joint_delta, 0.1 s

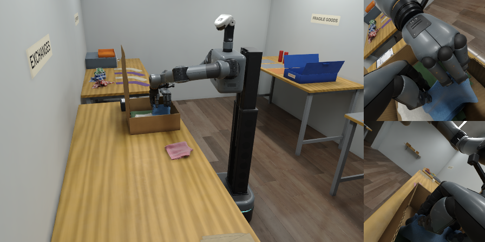R joints 13 55 -23 113 112 -69 -71, 428 -124 128, -6 41 -91, -13 90 41, 2, tips 13 32 123, 24 48 124, 6 53 126, -13 49 121. L joints 84 27 -91 90 88 -49 -1, 517 -112 129, -5 24 -97, -16 95 25, 4, tips 17 -35 124, 24 -55 125, 6 -55 125, -13 -48 121. Torso joints 715. Base. Camera 544 1791 860, -10 -91 -41, -99 11 1

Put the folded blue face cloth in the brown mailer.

R498505495475503491476498t507535484i499481490m500486492r500495498 L493460498451505497487496t504463482i498522490m500512494r500500500 T503 B500500500
